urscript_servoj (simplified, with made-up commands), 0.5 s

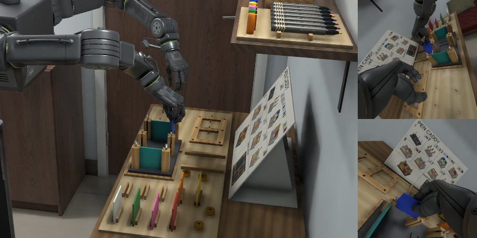R joints 100 8 -118 98 52 -67 111, 533 45 130, 6 4 -100, 100 -7 6, 0, tips 12 32 104, 20 44 105, 6 46 105, -9 35 48, -18 35 43. L joints 100 67 -112 108 98 -40 -14, 503 235 161, 0 0 -100, -63 77 0, 32, tips 13 -17 104, 20 -61 105, 5 -62 106, -9 -34 55, -18 -32 50. Torso joints 786. Base. Camera 726 -1442 868, -11 89 -44, 99 14 4
right: servoj([1.7408, 0.1337, -2.0661, 1.7099, 0.9060, -1.1742, 1.9400])
right: rq_move(254)
right: set_thumb([0.012, 0.032, 0.104])
right: set_index([0.020, 0.044, 0.105])
right: set_middle([0.006, 0.046, 0.105])
right: set_ring([-0.009, 0.035, 0.048])
right: set_little([-0.018, 0.035, 0.043])
left: servoj([1.7387, 1.1621, -1.9579, 1.8926, 1.7122, -0.6944, -0.2502])
left: rq_move(153)
left: set_thumb([0.013, -0.017, 0.104])
left: set_index([0.020, -0.061, 0.105])
left: set_middle([0.005, -0.062, 0.106])
left: set_ring([-0.009, -0.034, 0.055])
left: set_little([-0.018, -0.032, 0.050])
set_torso([0.786])
set_base([0.000, 0.000, 0.0000])

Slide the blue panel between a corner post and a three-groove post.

right: servoj([1.6309, 0.1165, -2.1135, 1.6640, 0.7740, -1.1521, 2.0274])
right: set_thumb([0.012, 0.033, 0.104])
right: set_middle([0.005, 0.046, 0.105])
right: set_ring([-0.009, 0.036, 0.048])
right: set_little([-0.017, 0.034, 0.044])
left: servoj([1.7381, 1.1626, -1.9583, 1.8929, 1.7118, -0.6935, -0.2504])
left: set_thumb([0.012, -0.016, 0.104])
left: set_little([-0.018, -0.033, 0.049])
